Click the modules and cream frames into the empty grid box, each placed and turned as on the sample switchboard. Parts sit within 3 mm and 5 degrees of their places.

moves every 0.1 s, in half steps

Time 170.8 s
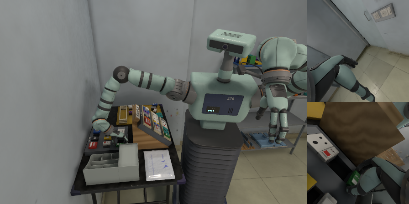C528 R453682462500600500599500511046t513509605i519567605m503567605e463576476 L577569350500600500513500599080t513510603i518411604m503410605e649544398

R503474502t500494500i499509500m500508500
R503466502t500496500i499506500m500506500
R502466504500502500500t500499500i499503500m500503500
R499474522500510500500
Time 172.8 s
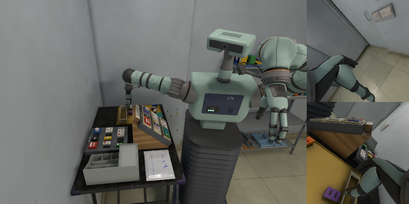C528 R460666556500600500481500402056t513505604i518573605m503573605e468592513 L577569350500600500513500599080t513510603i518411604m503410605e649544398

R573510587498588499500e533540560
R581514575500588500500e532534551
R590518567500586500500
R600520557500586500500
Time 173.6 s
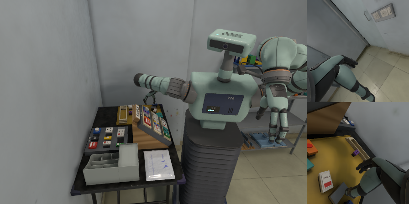C528 R500676580499600500401499485056t513505604i518573605m503573605e483606532 L577569350500600500513500599080t513510603i518411604m503410605e649544398

R556538509500536500500
R529534504500518500500
R510530500
R500524500
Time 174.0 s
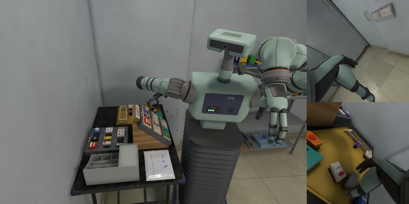C528 R505683581499600500400499497056t513505604i518573605m503573605e486612535 L577569350500600500513500599080t513510603i518411604m503410605e649544398

R500516500
R503508500
Re498510496
hold
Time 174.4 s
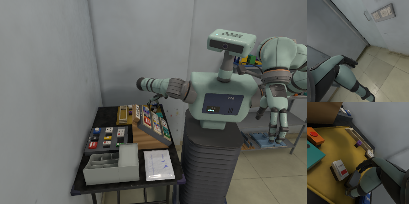C528 R505686581499600500400499496056t513505604i518573605m503573605e487614534 L577569350500600500513500599080t513510603i518411604m503410605e649544398

hold
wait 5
R500498500
hold
hold
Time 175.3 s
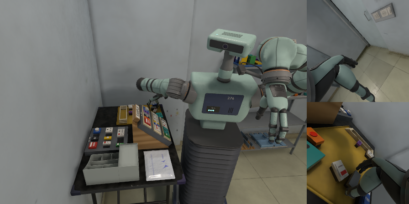C528 R505686580499600500400499496056t513505604i518573605m503573605e486614534 L577569350500600500513500599080t513510603i518411604m503410605e649544398

hold
R502496501t500505500i500494500m500495500
R502494501500502497500
Rt500505500m500495500
Rt500505500i500495500m500495500
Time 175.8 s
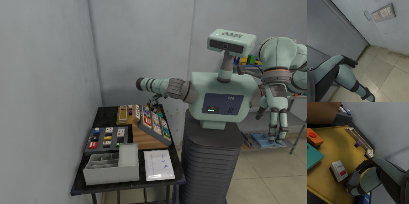C528 R505685580501600500400501497046t513510604i518568605m503568605e486614534 L577569350500600500513500599080t513510603i518411604m503410605e649544398

Rt500505500i500495500m500495500
Ri500495500m500495500
Rt500501500i500499500m501500500
Rt500509499i500495499m500498499
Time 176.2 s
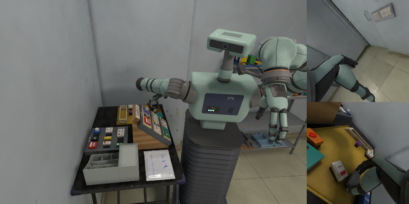C528 R505685580501600500400501497043t513510605i518565605m503566605e486614534 L577569350500600500513500599080t513510603i518411604m503410605e649544398

Rt501518497i500490498m500496498
R502496501t501523495i499487497m500493498
R502486501
R502474501t502523495i499485497m500492498
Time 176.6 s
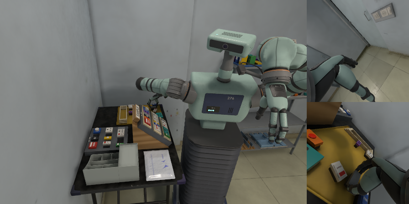C528 R505684580501600500400501497040t513513604i517565605m503565605e486613534 L577569350500600500513500599080t513510603i518411604m503410605e649544398

R502468501m500492499
R502466501
R500466500
R498464499
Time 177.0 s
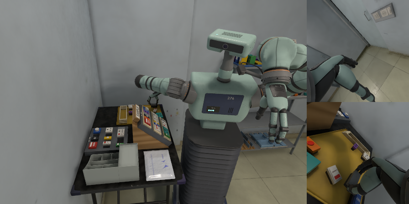C528 R504677580501600500400501497040t513513604i517565605m503565605e484609534 L577569350500600500513500599080t513510603i518411604m503410605e649544398

R486454492
R470442483
R449434472
R433436460499498502500
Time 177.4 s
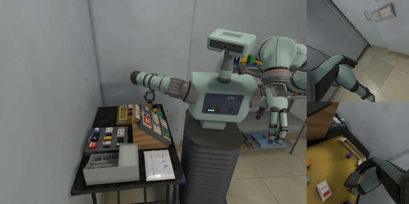C528 R496664575501600500400501497040t513513604i517565605m503565605e478600528 L577569350500600500513500599080t513510603i518411604m503410605e649544398

R421442451
R415448447
R414454441500498500500
R414456438
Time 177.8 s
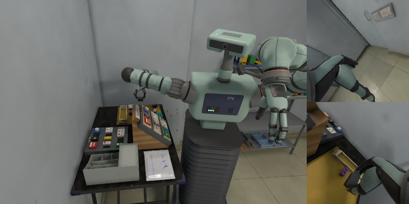C528 R477654563501600501400501496040t513513604i517565605m503565605e467589510 L577569350500600500513500599080t513510603i518411604m503410605e649544398

R413462435497498500500
R413468433
R414474428499498502500
R416480425499496502500
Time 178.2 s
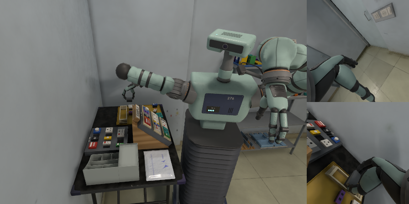C528 R457648547500600500400500494040t513513604i517565605m503565605e464577490 L577569350500600500513500599080t513510603i518411604m503410605e649544398

R420488423
R423494420
R423500415
R426508415500498500500
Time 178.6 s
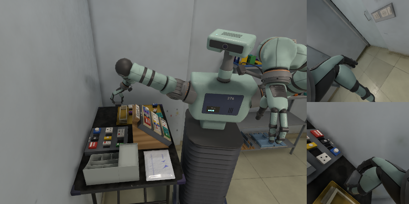C528 R440648528501600500400501494040t513513604i517565605m503565605e467566474 L577569350500600500513500599080t513510603i518411604m503410605e649544398

R430514413
R434520411499498502500
R440528410499496502500t501522495
R441534411
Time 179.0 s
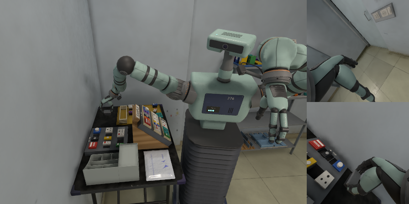C528 R425654508501600500400501492040t513513604i517565605m503565605e471561466 L577569349500600500513500599080t513510603i518411604m503410605e649544398

R447540411
R451544411
R458546416500498500500
R465548426
